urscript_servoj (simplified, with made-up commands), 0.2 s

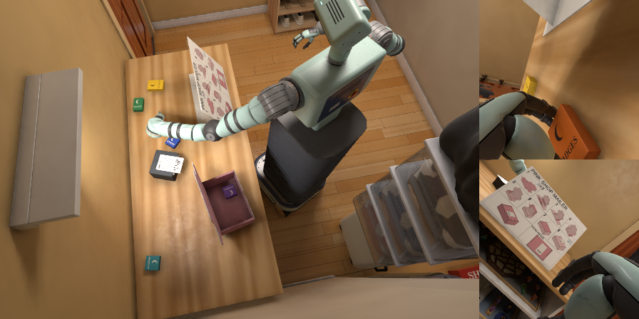R joints -6 53 -7 127 99 -61 -21, 330 -207 171, 17 31 -94, 46 82 35, 39, tips 13 14 104, 18 65 105, 3 65 105. L joints 24 38 27 39 83 -70 -85, 477 582 14, 28 25 -93, -74 68 -4, 66, tips 13 -3 105, 18 -81 106, 3 -81 105. Torso joints 389. Base. Camera -366 658 1300, 32 -21 -93, -60 -80 -2
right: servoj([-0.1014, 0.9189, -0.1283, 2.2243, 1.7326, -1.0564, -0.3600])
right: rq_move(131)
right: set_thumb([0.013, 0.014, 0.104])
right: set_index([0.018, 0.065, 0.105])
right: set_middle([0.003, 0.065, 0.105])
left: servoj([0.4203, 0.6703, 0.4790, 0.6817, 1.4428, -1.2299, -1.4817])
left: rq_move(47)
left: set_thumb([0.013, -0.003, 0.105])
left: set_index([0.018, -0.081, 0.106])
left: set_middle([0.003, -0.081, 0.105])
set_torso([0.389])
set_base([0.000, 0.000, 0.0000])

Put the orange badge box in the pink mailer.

left: rq_move(95)
left: set_thumb([0.013, -0.012, 0.105])
left: set_index([0.018, -0.075, 0.107])
left: set_middle([0.003, -0.076, 0.105])
set_base([0.000, 0.000, 0.0003])
